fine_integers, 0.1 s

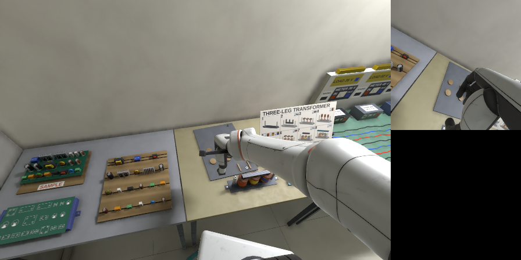R 445 168 212, -9 3 -100, 96 25 -8, 35, tips 22 26 168, 22 103 162, 9 62 105, -14 57 94, -31 56 85. Base. Camera 18 174 859, 67 15 -73, 22 -98 0
44465,16845,21173,-18666,-24172,509,3508,2197,2598,16791,2246,10299,16159,879,6173,10533,-1408,5749,9365,-3054,5556,8479,0,0,0

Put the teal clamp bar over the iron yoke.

45925,12825,21083,-18739,-24348,630,3131,2248,2975,15847,2343,9940,15621,877,6172,10521,-1411,5741,9308,-2993,5564,8420,0,-27,-2
